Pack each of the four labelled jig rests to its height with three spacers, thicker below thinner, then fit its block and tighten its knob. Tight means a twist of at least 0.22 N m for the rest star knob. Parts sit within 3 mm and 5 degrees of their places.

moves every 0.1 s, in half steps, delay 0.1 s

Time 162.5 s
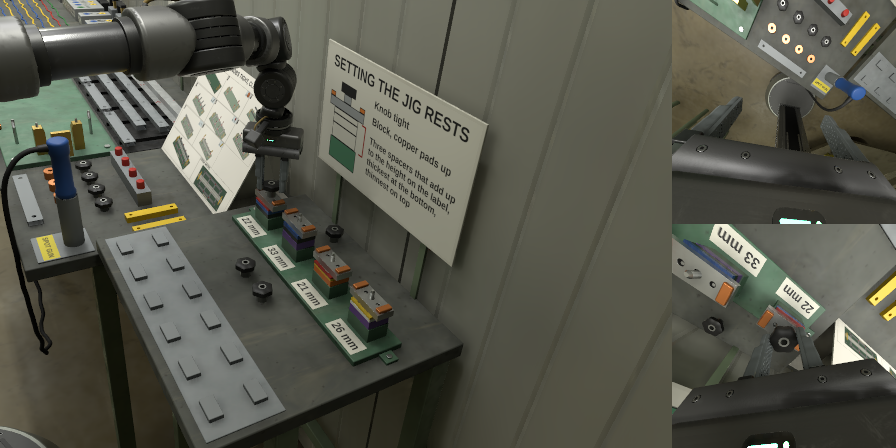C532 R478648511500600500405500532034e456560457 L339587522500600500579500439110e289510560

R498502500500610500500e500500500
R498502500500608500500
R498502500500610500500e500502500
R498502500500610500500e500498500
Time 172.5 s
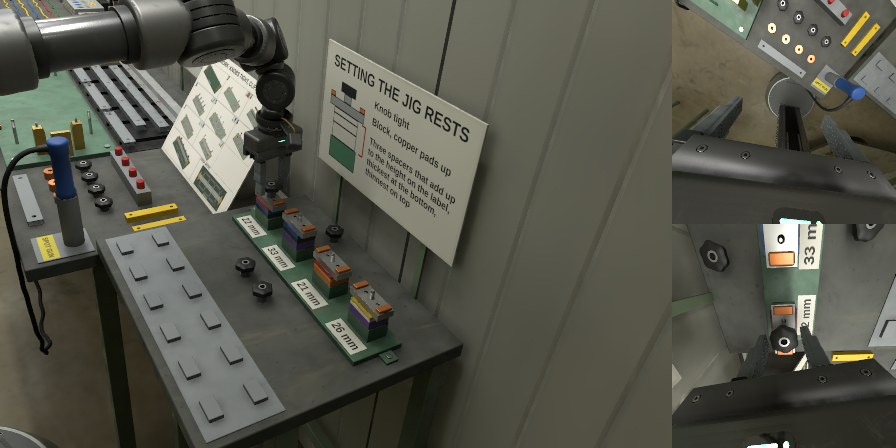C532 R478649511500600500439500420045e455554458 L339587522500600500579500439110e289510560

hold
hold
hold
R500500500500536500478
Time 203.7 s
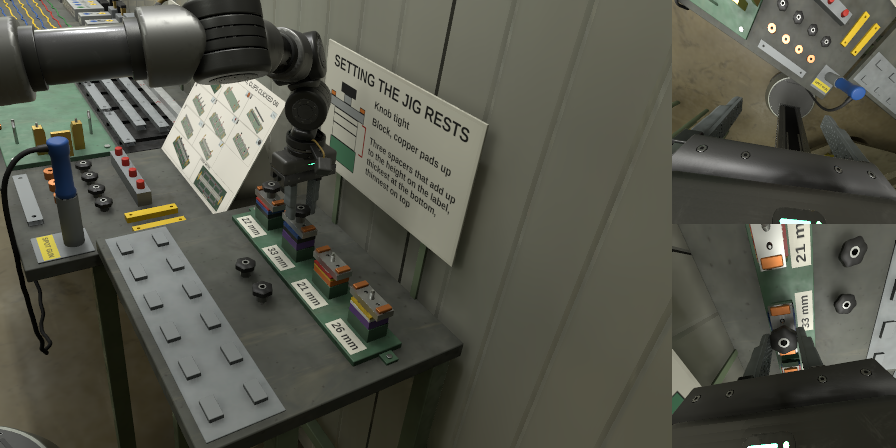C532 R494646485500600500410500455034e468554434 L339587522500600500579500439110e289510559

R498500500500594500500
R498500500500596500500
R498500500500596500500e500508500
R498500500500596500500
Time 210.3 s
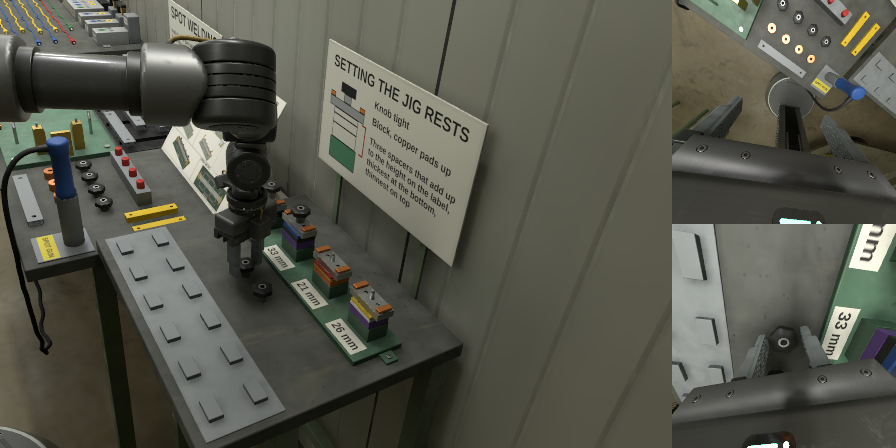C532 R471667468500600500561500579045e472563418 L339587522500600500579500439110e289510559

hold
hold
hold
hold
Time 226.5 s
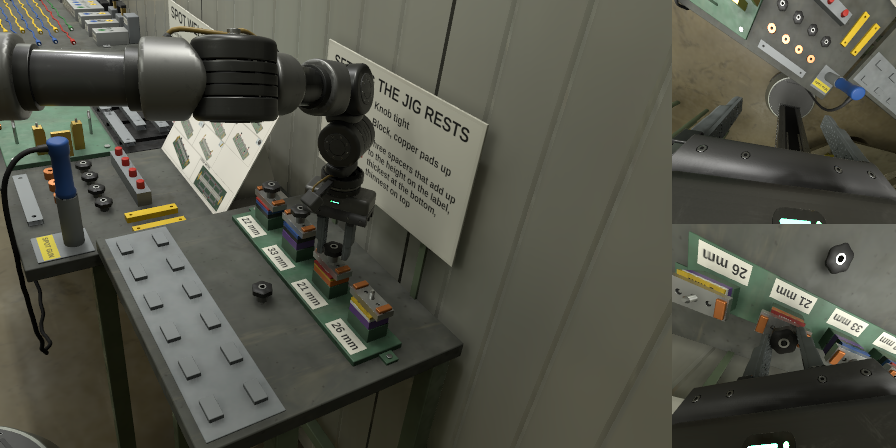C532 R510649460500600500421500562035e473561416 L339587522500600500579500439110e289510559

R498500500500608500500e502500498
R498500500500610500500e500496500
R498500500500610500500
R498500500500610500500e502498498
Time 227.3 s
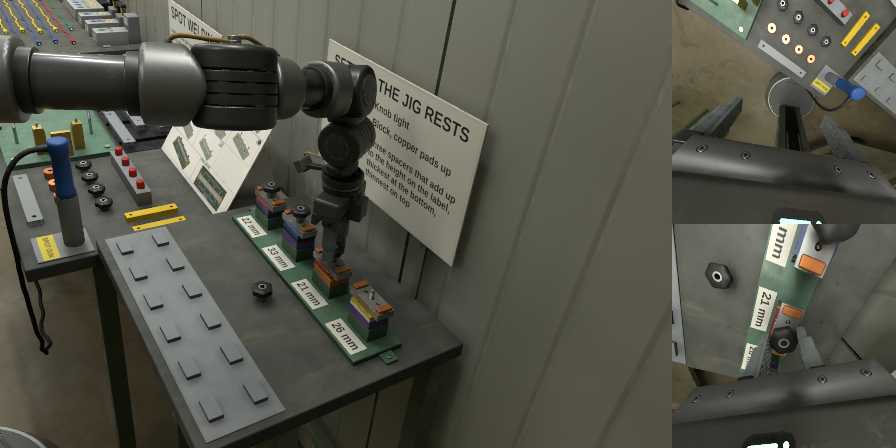C532 R510650460500600500561500579035e473561416 L339587522500600500579500439110e289510559

R498500500500610500500e500500498
R498500500500610500500
R498500500500608500500e502500498
R498500500500608500500e500492500
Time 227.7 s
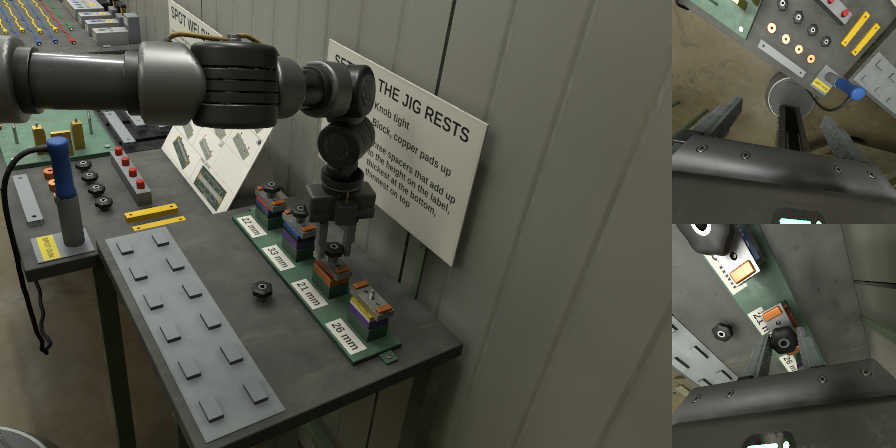C532 R510650460500600500600500509035e473561415 L339587522500600500579500439110e289510559

R498500500500608500500
R498500500500610500500e500502498
R498500500500610500500
R498500500500606500500e500498500
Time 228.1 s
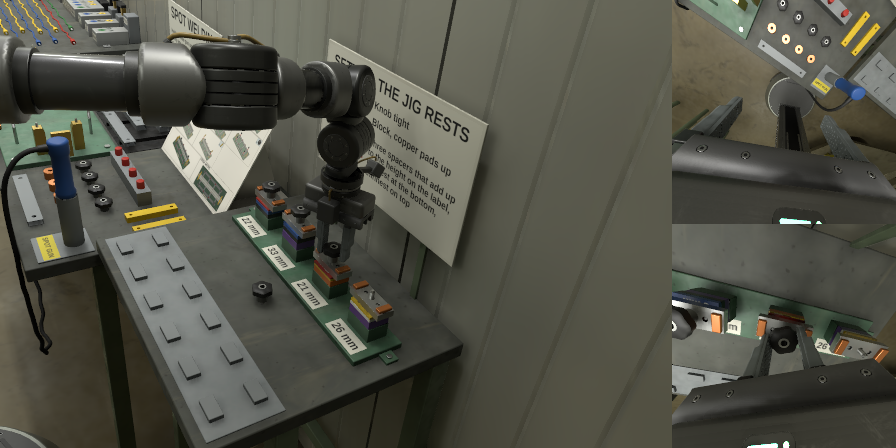C532 R510650460500600500573500432035e473561415 L339587522500600500579500439110e289510559

R500500500500598500500
R500500500500576500514
R500500500500514500510
R500500500500448500500
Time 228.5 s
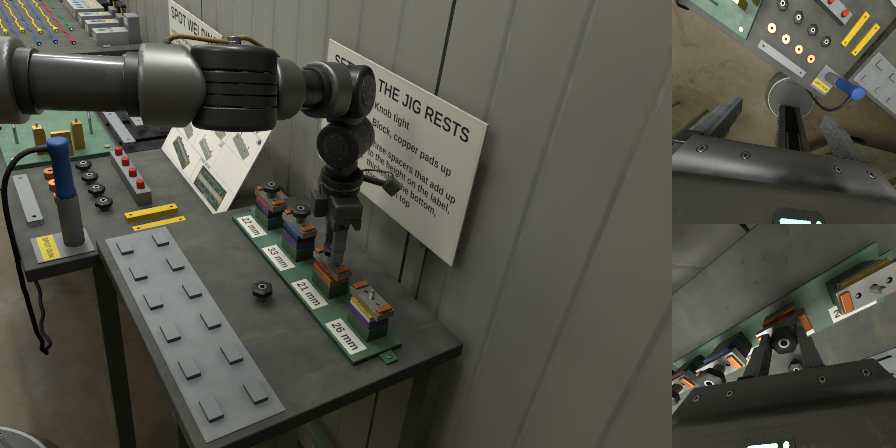C532 R510650460500600500521500402035e473562415 L339587522500600500579500439110e289510559

R498498500500412500500e500478502
R500498500500396500500
R500498502500392500500
R500500500500392500500
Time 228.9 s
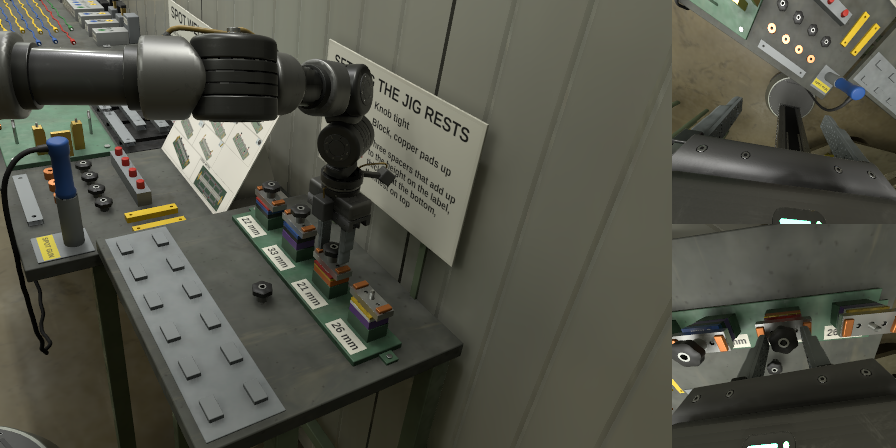C532 R510650460500600500578500437045e472558416 L339587522500600500579500439110e289510560

R500500500500392500500
R500500500500392500500
R500498500500392500500e500498500
R500498500500390500500
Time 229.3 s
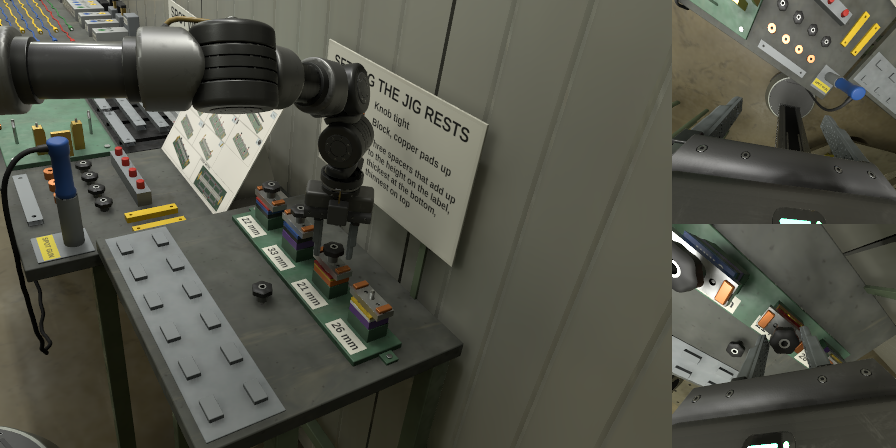C532 R510650460500600500599500515045e472556417 L339587522500600500579500439110e289510559

R498500498500392500500e500502498
R500500500500390498500
R500502500500392498500e500498498
R500500500500392500500e500502502
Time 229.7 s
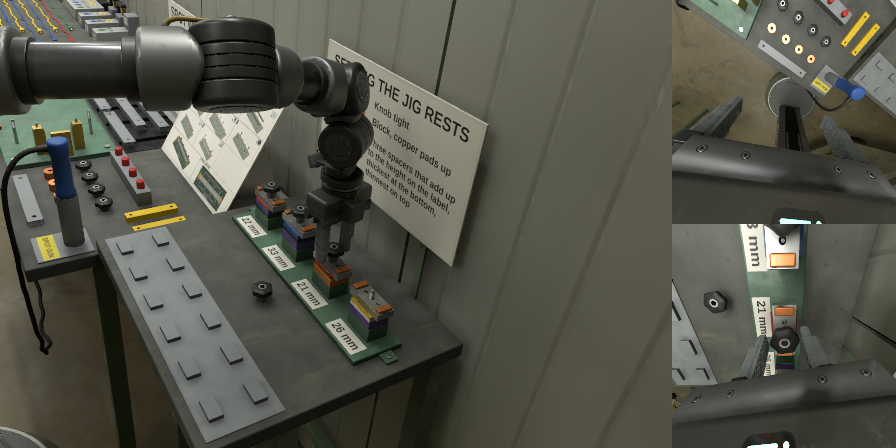C532 R510650460500600500556500583045e472556417 L339587522500600500579500439110e289510559

R500498500500392500500
R500500500500392500500e500500500
R500500500500392500500e500506500
R500500500500392500500e500502500
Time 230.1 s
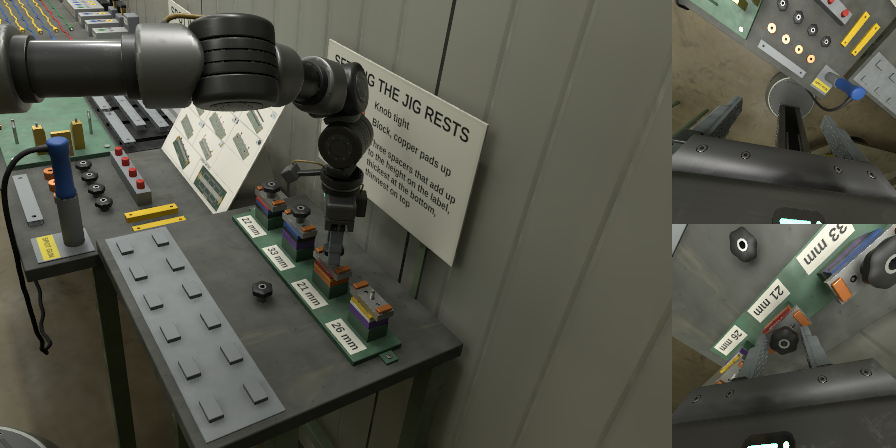C532 R510650460500600500477500597045e472556417 L339587522500600500579500439110e289510559

R500498500500390500500e500500500
R498498500500390500500e500502500
R498500500500390500500
R500500500500392500500e503502496
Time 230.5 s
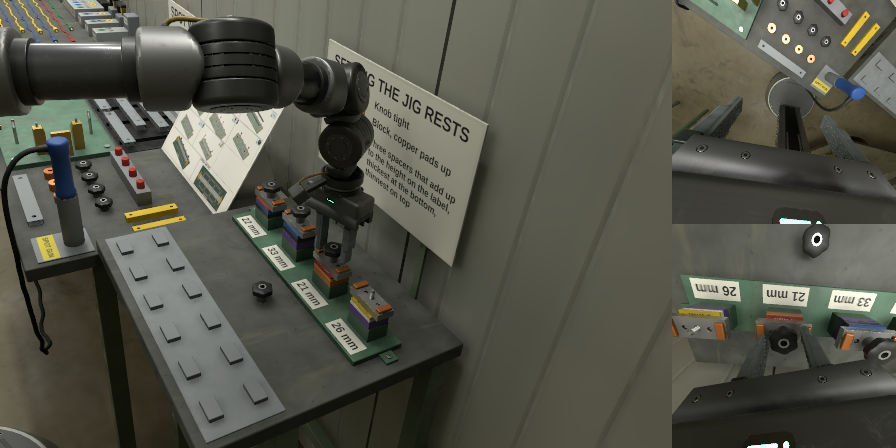C532 R509649460500600500412500548045e472556417 L339586522500600500579500439110e289510559

R500500500500392500500
R500500498500396500500e500500498
R500500500500402500500
R500500500500418500500e500500500
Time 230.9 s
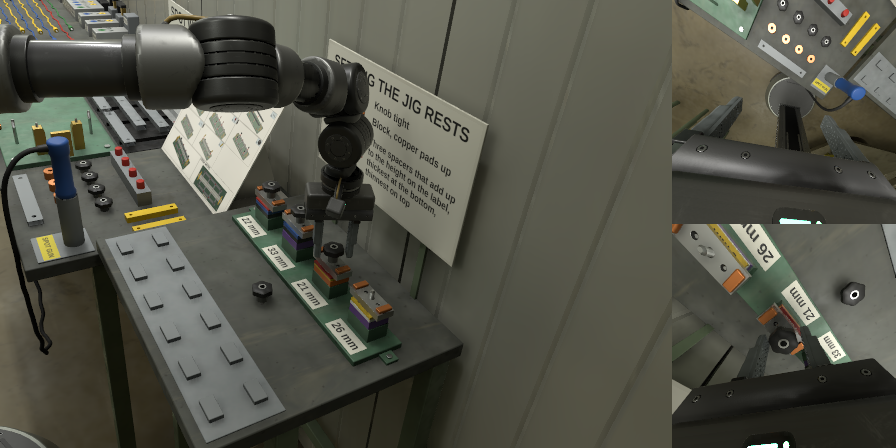C532 R510650460500600500405500469045e472556417 L339587522500600500579500439110e289510559

R500498502500452500500
R500500500500484500500
hold
hold
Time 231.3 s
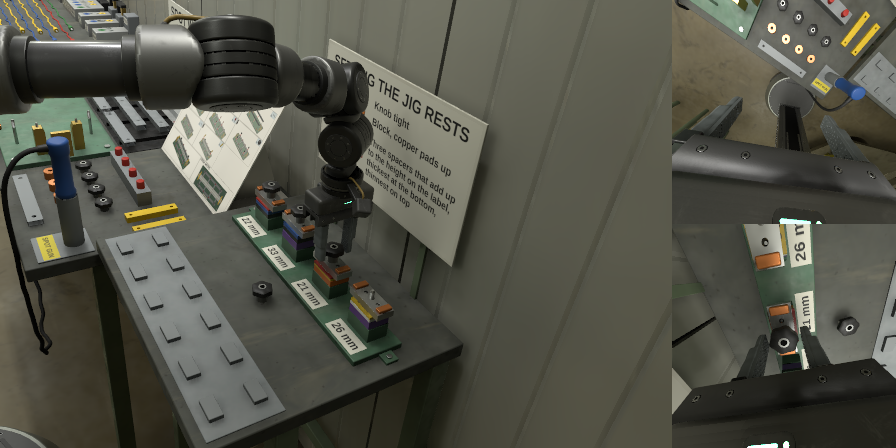C532 R510650460500600500419500442045e472556417 L339587522500600500579500439110e289510559

R498500500500536500478
R498498500500572500500
R500500500500594500500
R498500498500604500500
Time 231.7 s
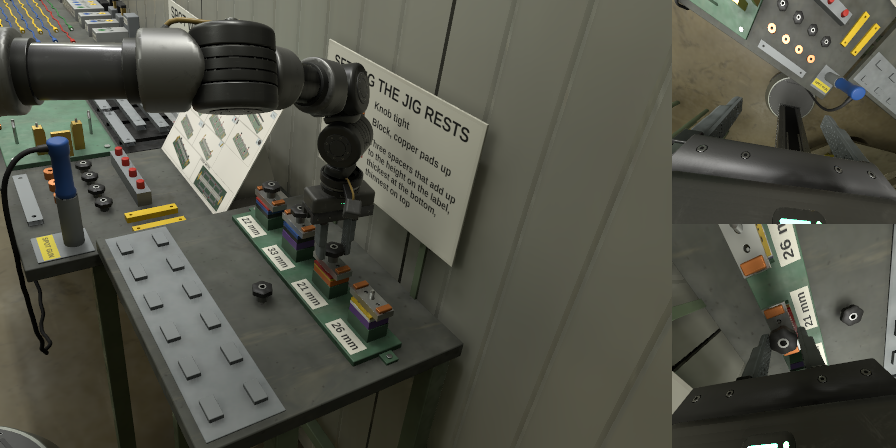C532 R510650460500600500403500474034e472558416 L339587522500600500579500439110e289510559

R498500498500606500500
R498500498500608500500
R498500500500610500500e500508500
R498500500500608500500e502498500
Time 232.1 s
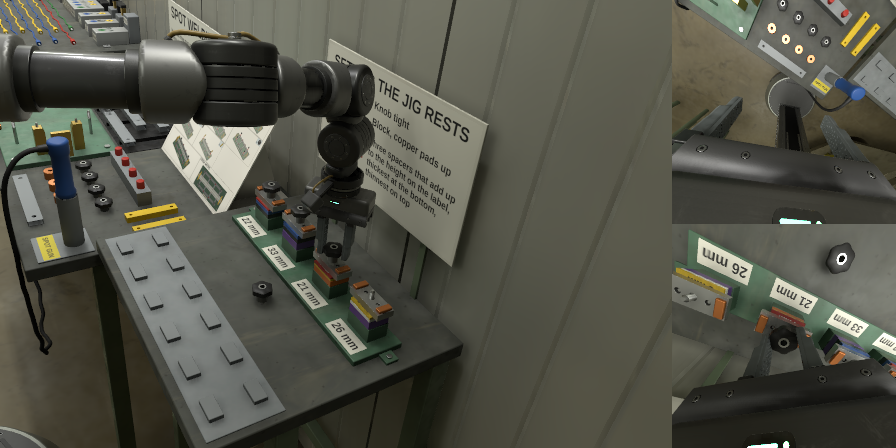C532 R510650460500600500415500553034e473561416 L339587522500600500579500439110e289510559

R498500500500608500500
R496500499500606500500e500498498
R496500499500608500500
R496500499500608500500e502500498
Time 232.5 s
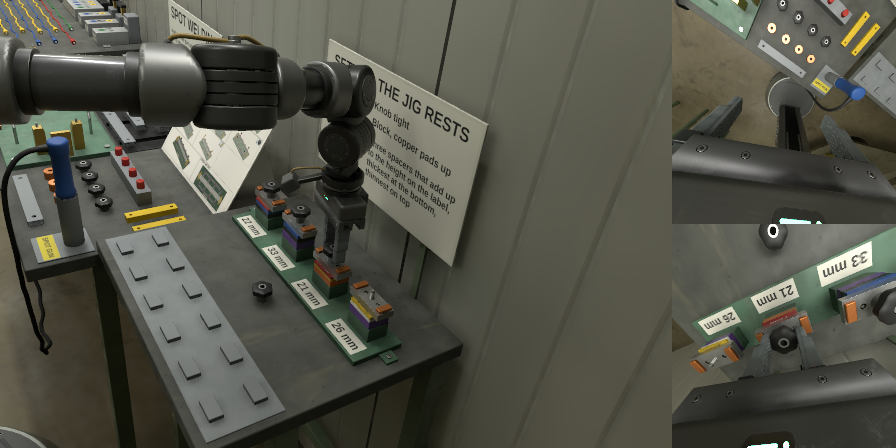C532 R510650460500600500492500600034e473561416 L339587522500600500579500439110e289510559

R496500499500608500500e502500498
R496500499500608500500e502496498
R498500502500608500500
R498500502500606500500e502500500
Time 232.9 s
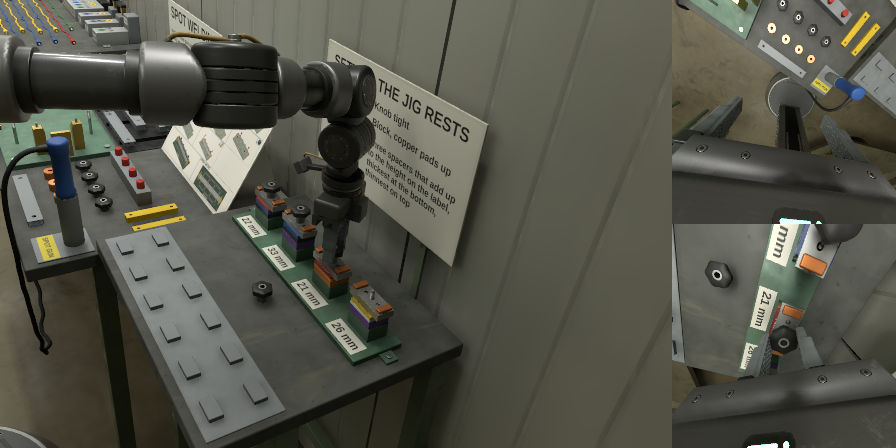C532 R510650460500600500559500580034e473561416 L339587522500600500579500439110e289510559

R498500502500594500500
R498500502500582500500e502496498
R498500502500570500500
R498500502500560500500
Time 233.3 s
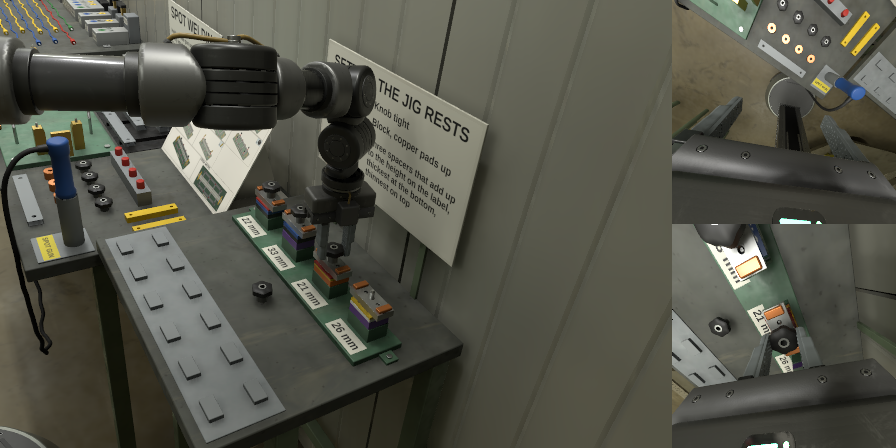C532 R510650460500600500597500525034e473561416 L339587522500600500579500439110e289510559

R498500502500556500500e500498500
R498500502500556500500
R498500502500556500500
R498500502500556500500e502500498
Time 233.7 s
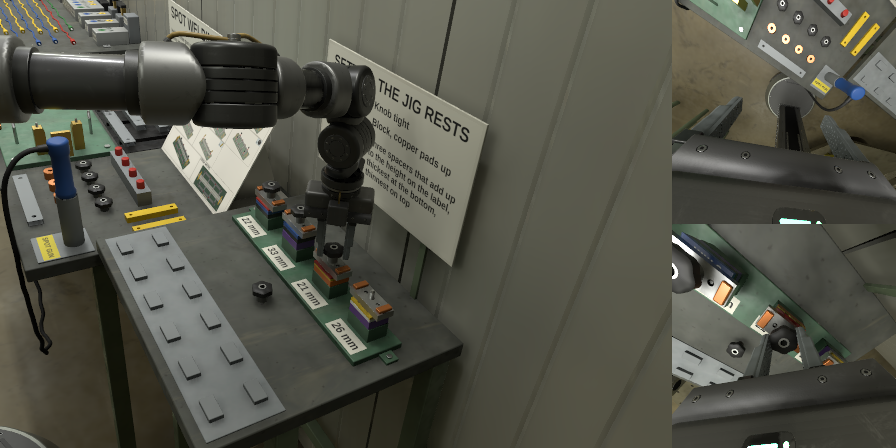C532 R510650460500600500598500481034e473562415 L339587522500600500579500439110e289510559

R500500502500556500500
R500498500500498500500
hold
hold
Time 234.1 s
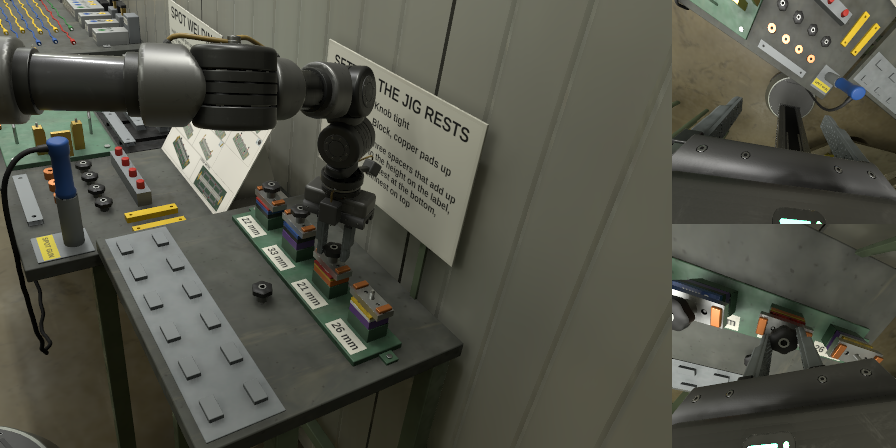C532 R510650460500600500594500465034e473561415 L339587522500600500579500439110e289510559

hold
hold
R500498502500514500500
R500498502500526500500
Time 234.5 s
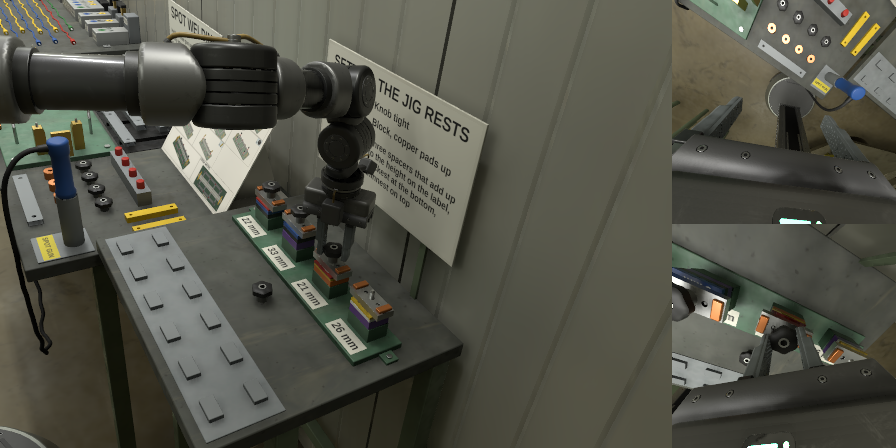C532 R510650460500600500592500461034e473561416 L339587522500600500579500439110e289510559

R500498502500522498500
hold
R500498500500506500500
hold
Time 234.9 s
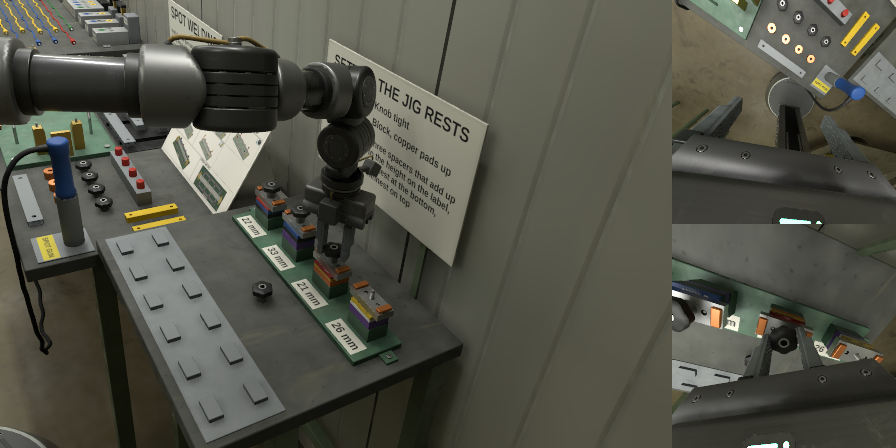C532 R510650460500600500590500456034e473562415 L339587522500600500579500439110e289510559

hold
R500498500500504500515
R500498500500504500511
hold
hold
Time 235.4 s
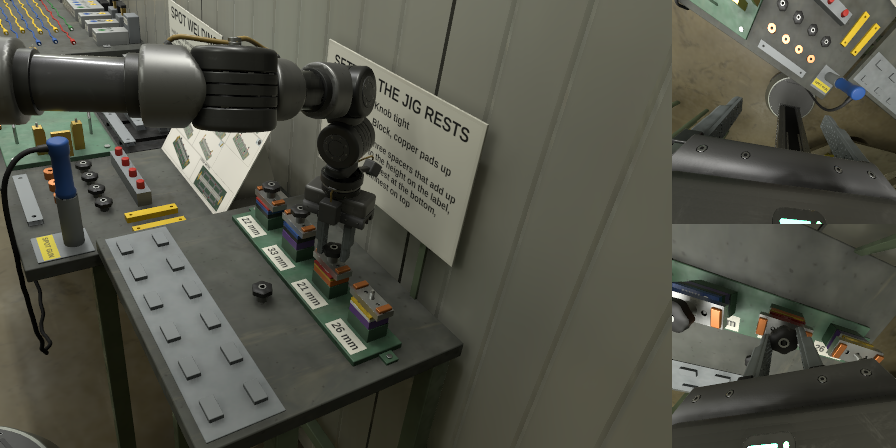C532 R510650460500600500589500455045e473562415 L339587522500600500579500439110e289510559

R498498500
R498482500e500476498
R498460500e498460498
R494440499500494500500e498452489
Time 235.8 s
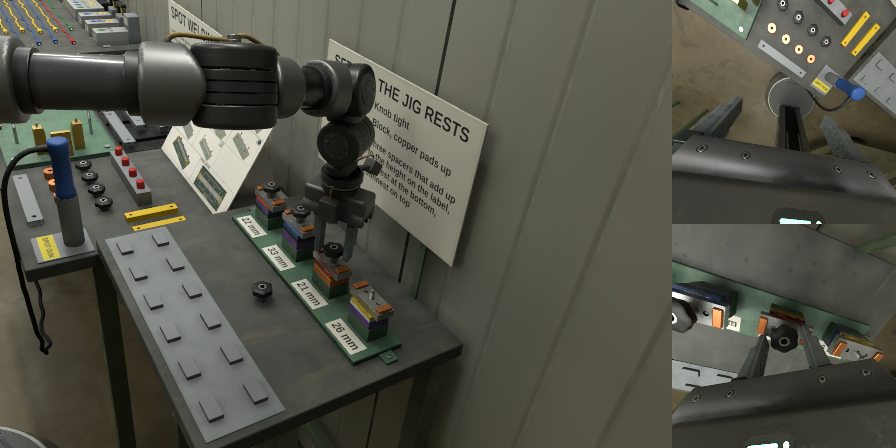C532 R510647460500600500589500454045e473557415 L339587522500600500579500439110e289510559

R483434494500486500500e498448481
R458464487500472500500e500464459
R433508480500458500500
R423540476500448500500
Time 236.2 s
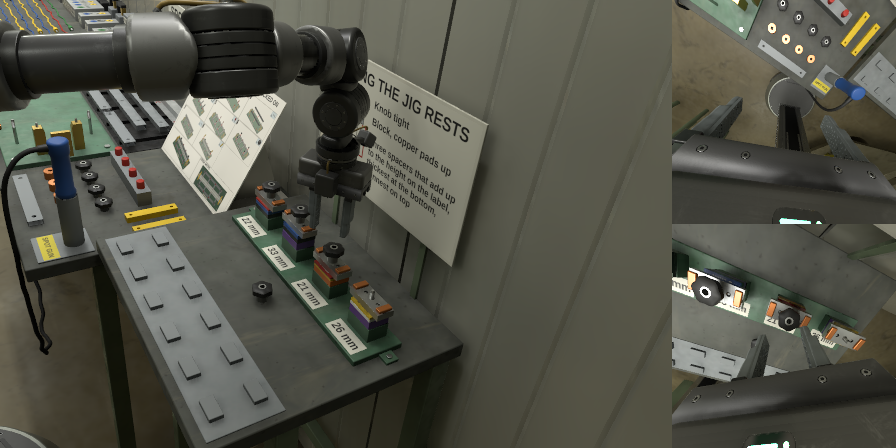C532 R503638458500600500595500469045e473550406 L338587522500600500579500439110e289510559

R421556476500444500500
R421568478500444502500
R428568481500448502500
R449558488500464500500
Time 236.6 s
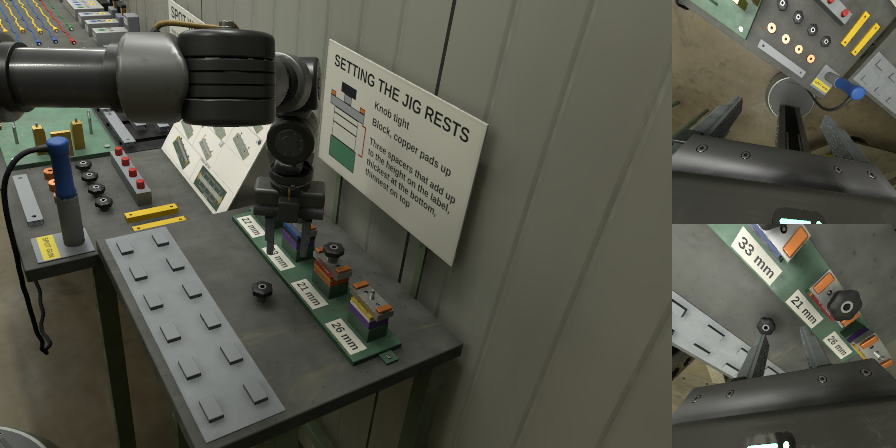C532 R486651453500600500599500511045e473556399 L339587522500600500579500439110e289510559

R471544492500482500500
R489522496
R498506500
hold
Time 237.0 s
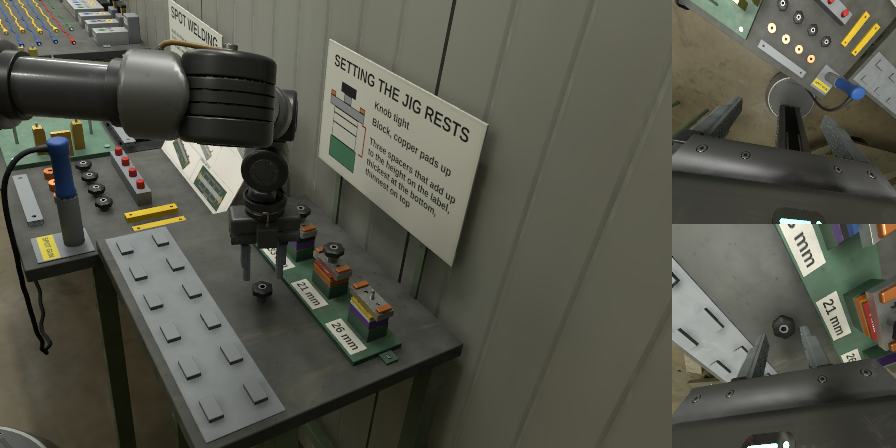C532 R480658451501600500597499523045e473559399 L339587522500600500579500439110e289510559

hold
R500524500
R500546500502500502500
R500546500
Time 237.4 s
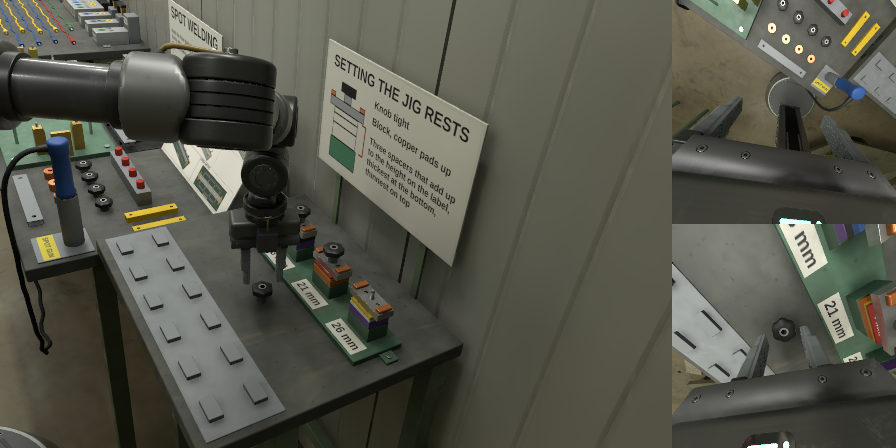C532 R480665451499600500597501523045e474562400 L339587522500600500579500439110e289510559

R500530500500500500500
R500514500
hold
hold
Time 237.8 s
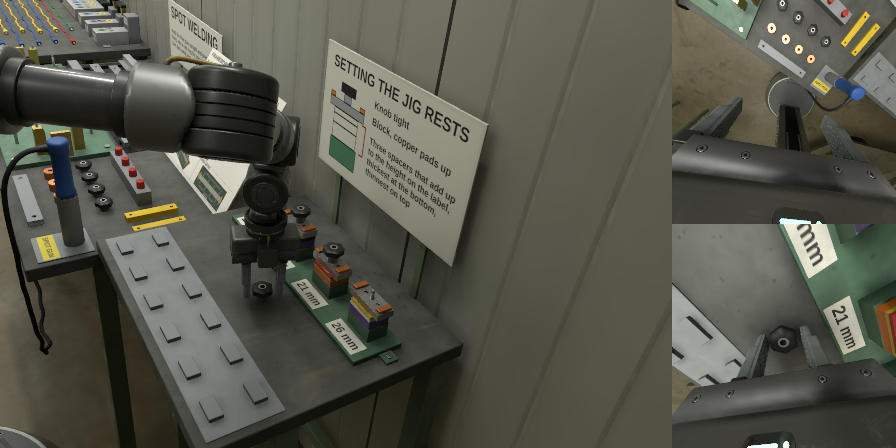C532 R480667451500600500597500523045e474564401 L339587522500600500579500439110e289510559

R500500500500500500478
R500500500
hold
hold
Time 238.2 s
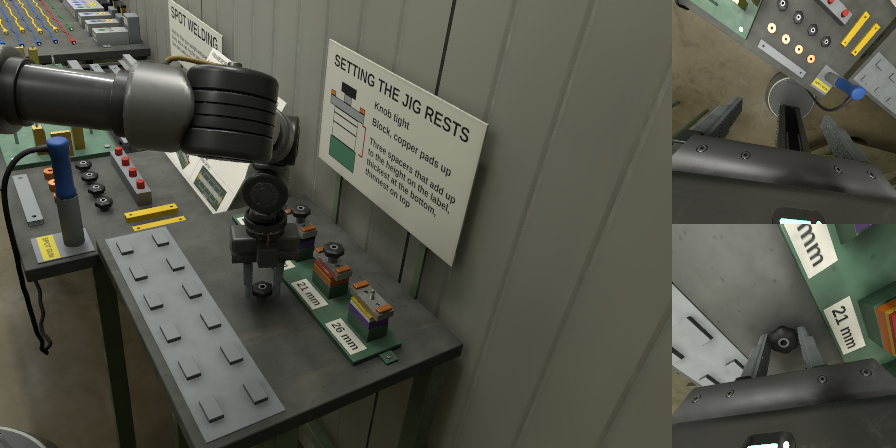C532 R480668451500600500597500523035e474564401 L339587522500600500579500439110e289510559

hold
hold
R500478498
R504456499500494500500
R513446495500462500500
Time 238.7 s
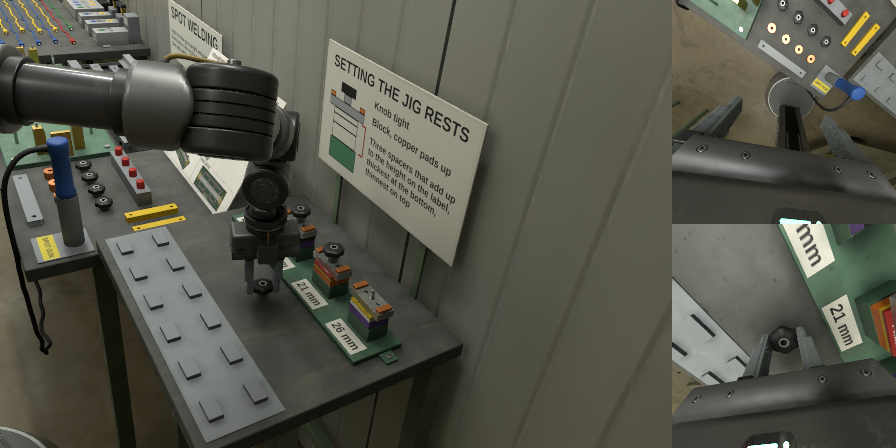C532 R481663451500600500597500525035e474562399 L339587522500600500579500439110e289510559

R525448489500426500500e498460489
R535456487500404500500e498464491
R544464486500392500500e498484489
R546472483500388500500
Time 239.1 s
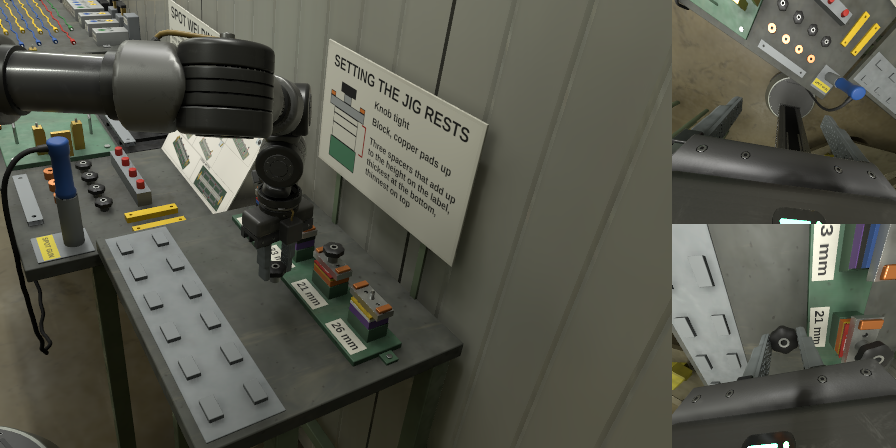C532 R488653449499600500559500581035e473556396 L338587522500600500579500439110e289510559

R549474481500390498500
R549478479500388498500
R549478481500388500500
R548480483500390500500
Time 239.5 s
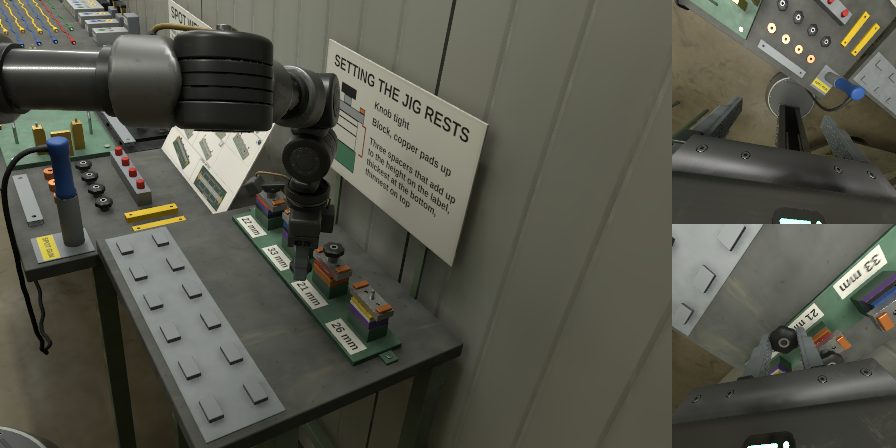C532 R500647444499600500468499595035e473553396 L339587522500600500579500439110e289510559

R548482483500392498500
R548482483500394498500
R549480481500392498500e500494510
R549480481500392500500e500496512
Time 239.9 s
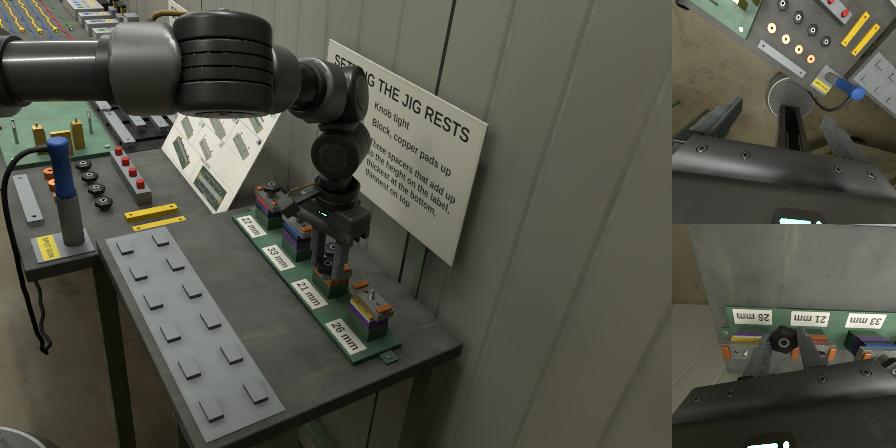C532 R510644441500600500414500551035e473550398 L339587522500600500579500439110e289510559

R547484481500392500500e500494520
R548486483500394498500e500496520
R551488482500394498500e500498529
R544498483500414500500e501508535
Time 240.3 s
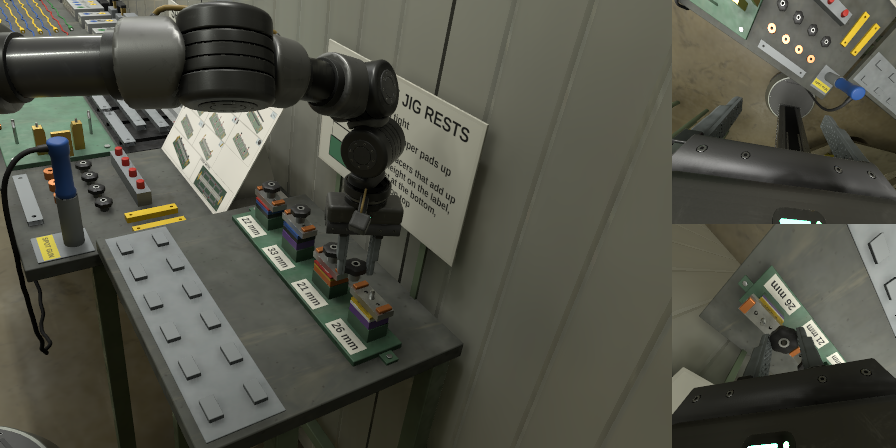C532 R522640436499600500406500465035e473549403 L339587522500600500579500439110e289510559

R535510487500444500500e502520531
R522514492500470498500
R511506498
R502500498
